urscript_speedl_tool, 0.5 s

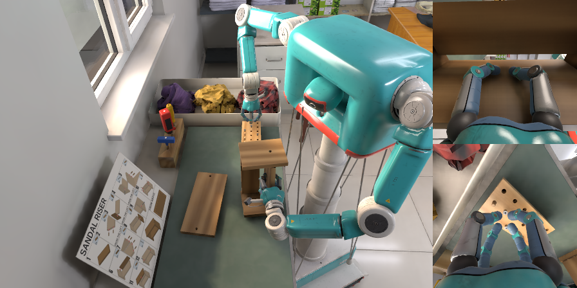R 99 986 1222, 1 100 1, -15 1 -99, 18, tips 0 -15 123, 16 0 123, 0 16 123, -16 0 124. L 133 932 808, -1 3 100, -70 -71 1, 19, tips 0 18 121, 19 0 122, 0 -14 122, -13 0 122. Base. Camera 1090, -5 68 73, 100 7 0

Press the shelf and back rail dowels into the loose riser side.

speedl(in_tool([0.000, 0.000, 0.000, 0.00, 0.00, 0.00]), a=5) # right
rq_move(219) # right
set_thumb([0.000, 0.000, 0.000]) # right
set_index([0.000, 0.000, 0.000]) # right
set_middle([0.000, 0.000, 0.000]) # right
set_ring([0.000, 0.000, 0.000]) # right
speedl(in_tool([0.010, -0.010, 0.000, 0.00, 0.00, 0.00]), a=5) # left
rq_move(248) # left
set_thumb([0.000, 0.000, 0.000]) # left
set_index([0.000, 0.000, 0.000]) # left
set_middle([0.000, 0.000, 0.000]) # left
set_ring([0.000, 0.000, 0.000]) # left
set_base([0.000, 0.000, 0.000])
